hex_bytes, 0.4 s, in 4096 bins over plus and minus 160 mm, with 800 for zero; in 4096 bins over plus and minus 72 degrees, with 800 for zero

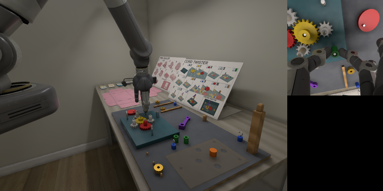R -16 292 694, -1 100 7, -16 -7 98, 13, tips 0 -20 176, 30 99 175, 0 17 178, -30 95 176. Base. Camera 374, -2 32 95, 100 8 0

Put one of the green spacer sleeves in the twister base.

8047EB90B800800800FF6800800800800800800800800800800800800800800800
